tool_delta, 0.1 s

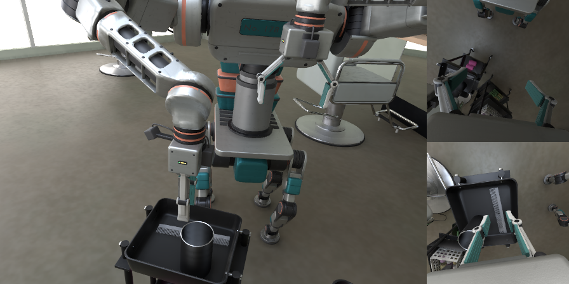R -29 461 513, 0 100 0, 17 0 98, 44. L 212 262 676, 0 100 0, 100 0 0, 144. Camera 1119, 3 49 87, 100 -7 0

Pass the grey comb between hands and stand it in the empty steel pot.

R501501524 L500500500
